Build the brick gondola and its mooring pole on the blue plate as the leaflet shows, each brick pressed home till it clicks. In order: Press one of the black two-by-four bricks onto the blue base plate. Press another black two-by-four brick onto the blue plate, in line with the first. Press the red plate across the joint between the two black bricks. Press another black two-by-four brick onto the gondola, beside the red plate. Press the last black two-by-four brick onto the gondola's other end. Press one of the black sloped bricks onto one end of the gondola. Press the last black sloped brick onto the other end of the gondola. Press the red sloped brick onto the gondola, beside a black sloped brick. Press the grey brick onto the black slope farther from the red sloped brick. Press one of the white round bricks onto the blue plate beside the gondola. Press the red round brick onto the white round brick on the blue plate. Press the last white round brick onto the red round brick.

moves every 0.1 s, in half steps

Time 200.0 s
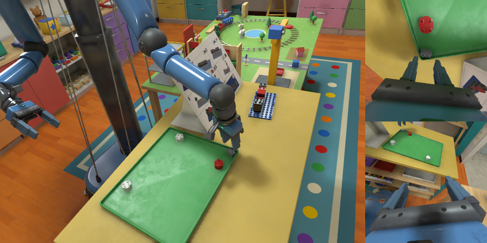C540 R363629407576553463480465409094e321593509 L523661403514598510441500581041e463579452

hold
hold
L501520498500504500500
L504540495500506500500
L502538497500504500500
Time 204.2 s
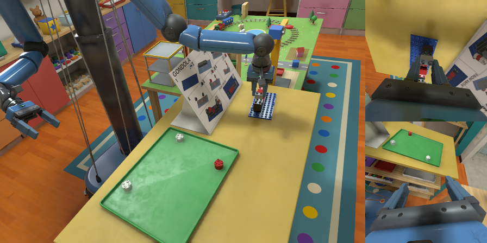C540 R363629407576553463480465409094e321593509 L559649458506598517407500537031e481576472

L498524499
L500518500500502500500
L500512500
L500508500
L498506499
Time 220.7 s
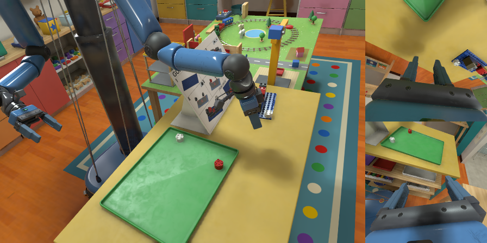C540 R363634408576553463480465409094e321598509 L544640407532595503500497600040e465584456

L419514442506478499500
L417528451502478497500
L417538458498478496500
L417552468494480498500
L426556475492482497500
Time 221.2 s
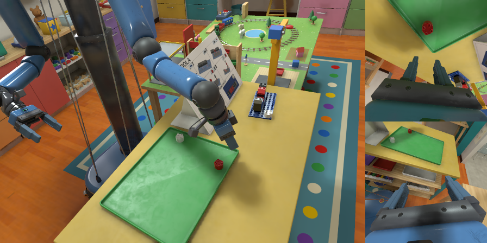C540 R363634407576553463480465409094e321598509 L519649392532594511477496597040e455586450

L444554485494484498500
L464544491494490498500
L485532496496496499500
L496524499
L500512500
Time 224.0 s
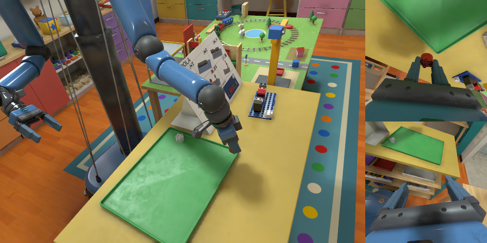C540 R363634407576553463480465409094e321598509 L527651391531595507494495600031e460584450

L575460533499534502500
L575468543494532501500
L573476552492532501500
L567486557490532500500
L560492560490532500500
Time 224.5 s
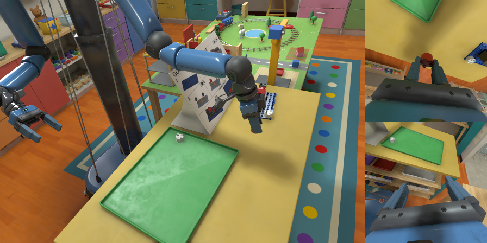C540 R363634408576553463480465409094e321598509 L547643404529595492526500597031e467584458

L553500567492534504500
L548506573496534505500
L543514579499532502500
L539520584500532497500
L535524586501534496500
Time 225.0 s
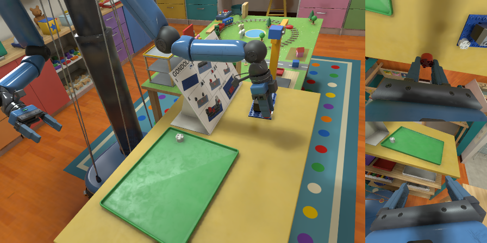C540 R363634408576553463480465409094e321598509 L560645425523595479555505584031e474584469

L535528586502534494500
L534532585500532493500
L531534583500530493500
L522530564502524494500
L513526542501516496500
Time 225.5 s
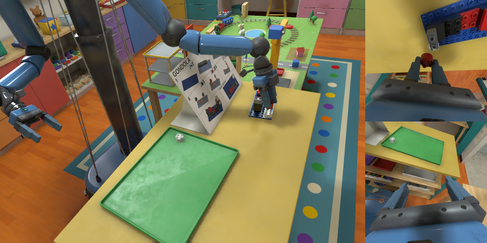C540 R363634408576553463480465409094e321598509 L569654447521594473576501565031e480582478

L507522520501508498500
L504514505501502498500
L500506500
L498504499
hold
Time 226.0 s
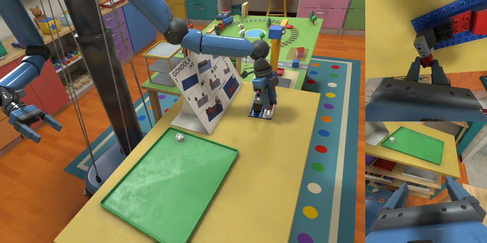C540 R363634407576553463480465409094e321598509 L569658449521594473579500562031e481581479

hold
hold
L502512501
L502524504
L500524503
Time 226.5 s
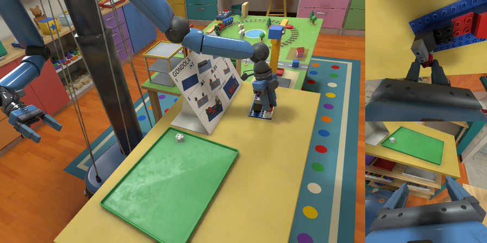C540 R363634408576553463480465409094e321598509 L570661450521594473579500562031e483580479

L500516500
L501510498
L500508500
L497510500499500502500
L496514502
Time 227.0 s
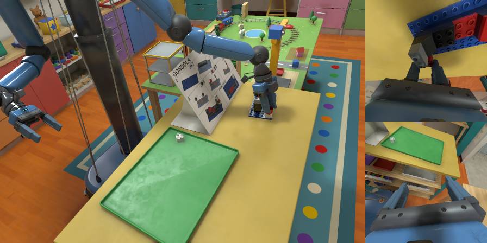C540 R362634408576553463480465409094e321598509 L570664450522594472579500562031e485578479

L493520502
L493526502502500504500
L493522502
hold
L492522501
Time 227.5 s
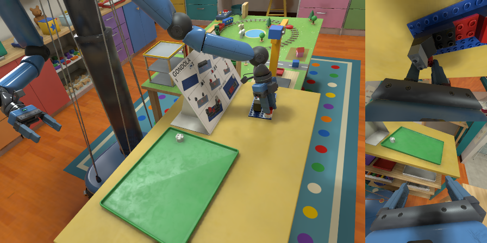C540 R362634408576553463480465409094e321598509 L570664450522594472578500562031e486577479

hold
hold
L496512502502500501500
L499504502500500500513
L500502500
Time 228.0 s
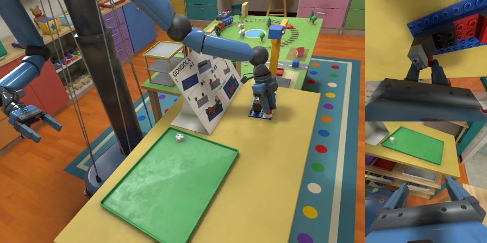C540 R363634407576553463480465409094e321598509 L570664450522594472578501562031e485579479

hold
hold
L500498500
hold
L498494499
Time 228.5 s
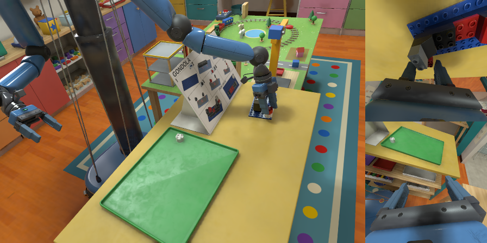C540 R363634408576553463480465409094e321598509 L570664450522594472578500562044e485579479

L498476496500498503500
L498454489501494506500
L494432475501484506500
L486418462501474506504
L476420452501468508500
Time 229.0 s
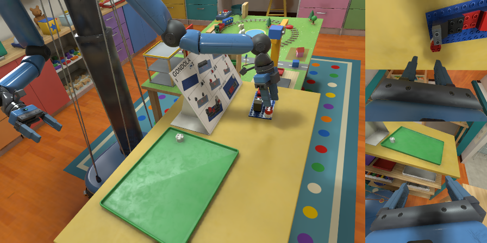C540 R363634408576553463480465409094e321598509 L568650445521595475571503571044e479582477

L469426444501466508500
L461434441501466506500
L457438441502466501500
L450440440500470497500
L444440441499472494500
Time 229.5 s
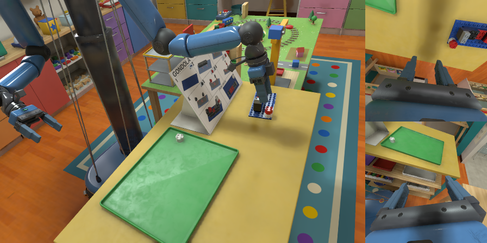C540 R363634408576553463480465409094e321598509 L556630427526595484542504591048e470587471

L439448442500470497500
L433454443502468501500
L428458446503466502500
L423466450503466502500
L417474453502468501500
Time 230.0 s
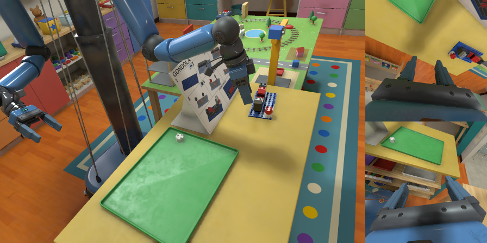C540 R363634407576553463480465409094e321598509 L536618412530595495512502599048e461589463

L412482457500470500500
L406496465500470500500
L402512477502468501500
L404528491500466503500
L409542505499464504500
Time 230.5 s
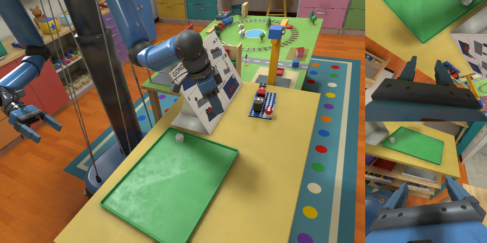C540 R363634407576553463480465409094e321598509 L509621405530595505481501598048e449592462

L417554518499464504500
L421560529499466504500
L426564535498466503500
L432568541498468503500
L437570545499468502500
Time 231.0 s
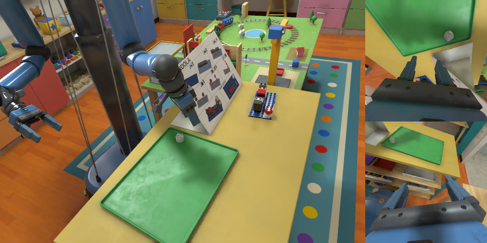C540 R363634408576553463480465409094e321598509 L489638415524596512450501587048e437597474

L443572547499468502500
L446574549500470503500
L449572549500472503500
L461562538500478503500
L476546525502484501500
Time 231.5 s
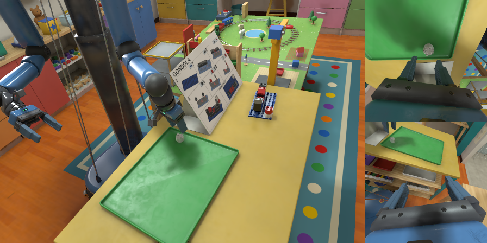C540 R363634408576553463480465409094e321598509 L476657427519597518430500571048e429599487

L489532512500492500500
L498524503
L500514500
hold
hold
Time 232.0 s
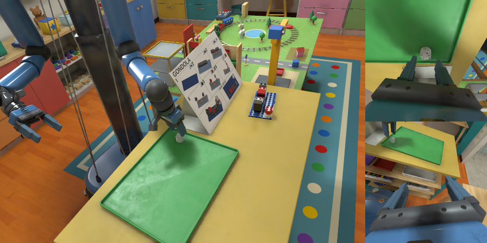C540 R363634408576553463480465409094e321598509 L475662427518597519428500570048e429599488

L502520497500498500500
L505540494500494500500
L504538495
L501526498500498500460
L500514500500500500460
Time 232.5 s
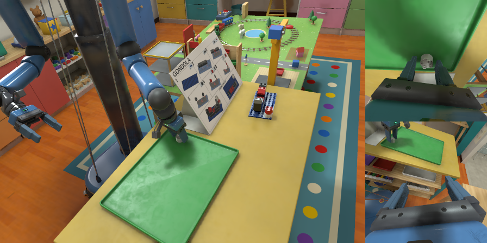C540 R363634407576553463480465409094e321598509 L475670427518596520426500568048e430599486

L500504500500500500460
hold
hold
hold
hold
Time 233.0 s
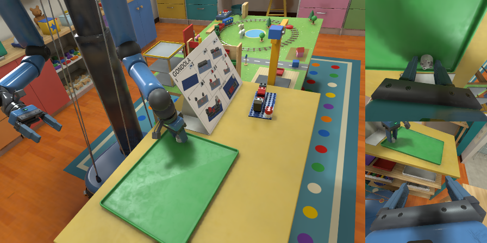C540 R363634408576553463480465409094e321598509 L475670426518596520426500568035e430599485

L500496500500500500460
L500488500500502500469
L502470497
L510450490500506500500
L521430478500516500500
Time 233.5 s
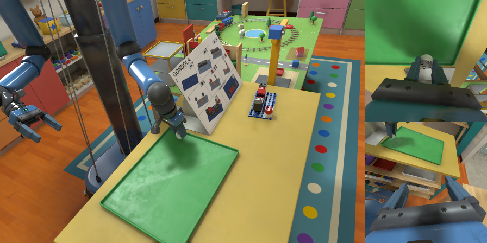C540 R363634408576553463480465409094e321598509 L477661425519597518429500571031e430599485

L530416470500526500500
L540410467498532499500
L547412470498536499500
L554414478500538497500
L561416485500536497500
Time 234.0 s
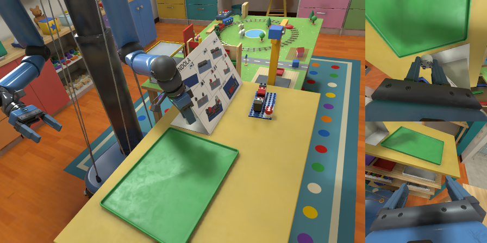C540 R363634407576553463480465409094e321598509 L489637417524596510456502590031e434598479

L568420493500536497500
L574426501499536494500
L582432511499536494500
L587438517499536494500
L589446524499536494500
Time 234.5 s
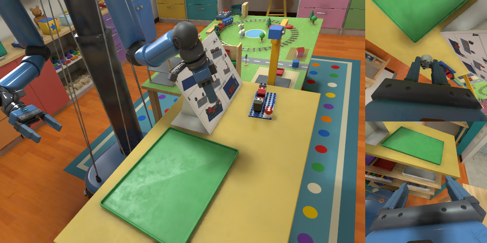C540 R363634408576553463480465409094e321598509 L509619419529596500486504599031e443596473

L590456530501534496500
L594468535504534498500
L596480539506536499500
L594496538506536499500
L592512537504536501500
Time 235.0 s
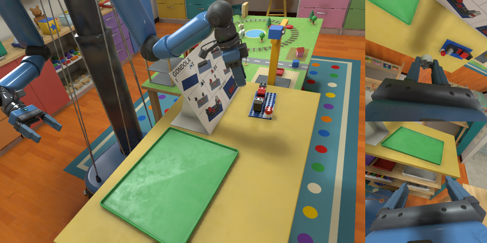C540 R363634408576553463480465409094e321598509 L538612429529595492523501597031e458592471

L587530537502536501500
L581546538500536500500
L571560535500536500500
L561572535500536503500
L554580538503536502500
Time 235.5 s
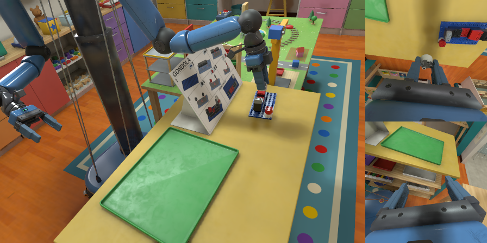C540 R363634408576553463480465409094e321598509 L559628440522596484555501583031e470587474

L548582539503536500500
L544586538503536500500
L538586539503534500500
L527572530501526498500
L516554519501518498500
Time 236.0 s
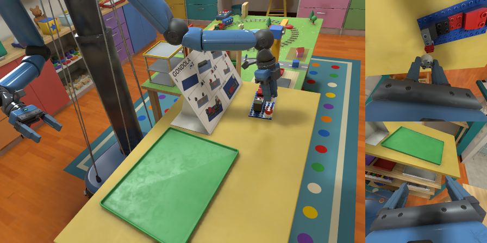C540 R363634408576553463480465409094e321598509 L569650450517596480577500564031e481581478

L507534508
L500518500
L498508499
L498504499
hold
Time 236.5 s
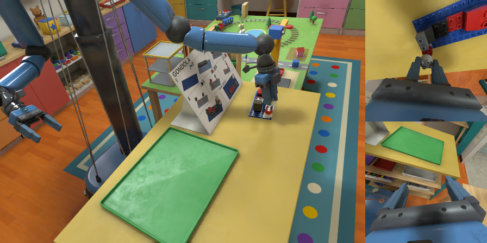C540 R363634407576553463480465409094e321598509 L570653450517596480578499562031e483579478

hold
hold
L499512502499500502500
L498524503
L498524503
L499518502
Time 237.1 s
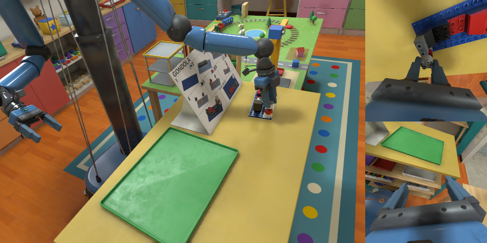C540 R363634408576553463480465409094e321598509 L569658450516597479579500562031e485578478

L500512500
L500508500
L499508502
L497516500
L494522501500500503500
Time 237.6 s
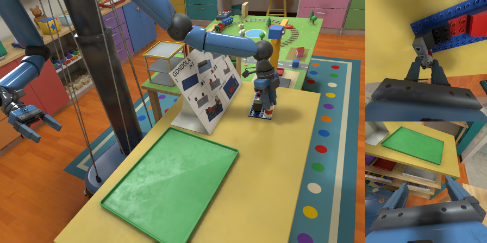C540 R362634408576553463480465409094e321598509 L569659451517596479579500562031e486577478

L493526502
L493524502502500504500
hold
hold
L496512502500500503500
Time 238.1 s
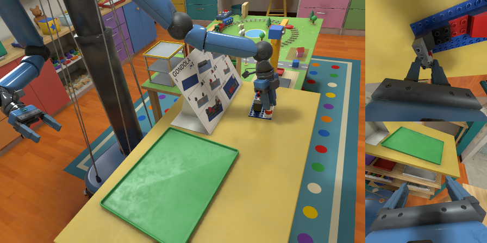C540 R362634408576553463480465409094e321598509 L569660451516596479579500562031e487577478

L498504499499502502513
L498502499
L500502500500500500500
hold
hold
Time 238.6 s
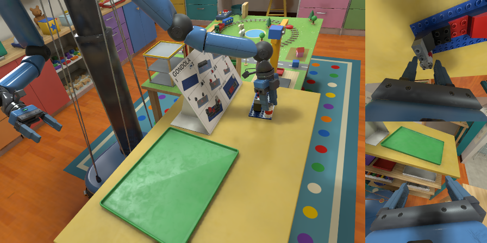C540 R363634408576553463480465409094e321598509 L569660451516596478579501562044e486578478

L500498500
L500496500
L503478500
L507458498
L509436492500504500500
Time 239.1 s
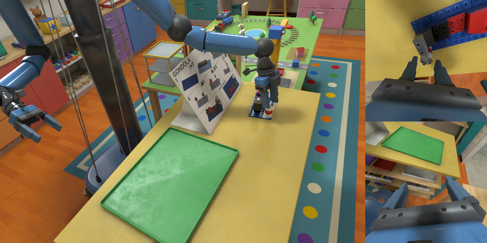C540 R363634408576553463480465409094e321598509 L570655450516596478579501562044e485578478

L509424482500506500527
L502428461502510501500
L491442441502514501500
L482458427500514500500
L475470419500514500500
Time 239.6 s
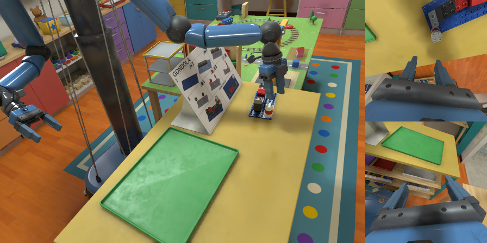C540 R363634408576553463480465409094e321598509 L569638438514596478585500553053e484578473

L474476418500514500500
L475478424499512502500
L479482437499510502500
L486488455498508499500
L492494477
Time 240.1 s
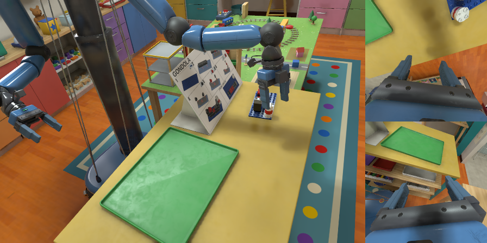C540 R363634407576553463480465409094e321598509 L563633419511596476590500544071e483576465

L498498493500502500500
L500498500
hold
hold
hold
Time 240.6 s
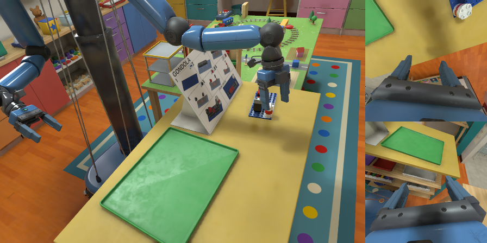C540 R363634408576553463480465409094e321598509 L563633418511596476590500543071e483576465

hold
hold
hold
hold
hold
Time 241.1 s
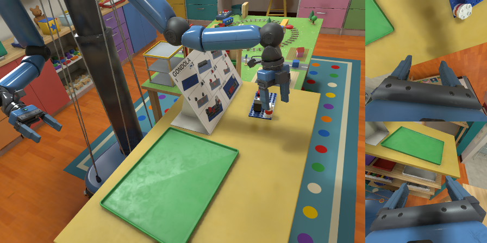C540 R363634408576553463480465409094e321598509 L563633418511596476590500543071e483576465

done
